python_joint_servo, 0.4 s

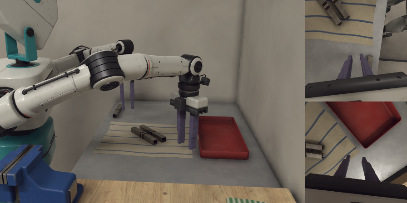R joints 116 12 -124 56 -53 83 7, 588 -133 58, 0 1 -100, 46 -89 -1, 44. L joints 96 61 -79 110 -79 100 -40, 423 270 59, 2 -9 -100, -100 2 -3, 28. Torso joints 253. Base. Camera 334 -1080 505, 14 94 -30, 99 -15 0
right.servo_j([2.017, 0.209, -2.159, 0.974, -0.930, 1.455, 0.114])
right.gripper.move(0.044)
left.servo_j([1.683, 1.063, -1.384, 1.916, -1.382, 1.737, -0.706])
left.gripper.move(0.028)
torso.move(0.253)
base.move(0.000, 0.000, 0.000)

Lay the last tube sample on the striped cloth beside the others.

left.servo_j([1.666, 1.259, -1.362, 1.959, -1.417, 1.826, -1.061])
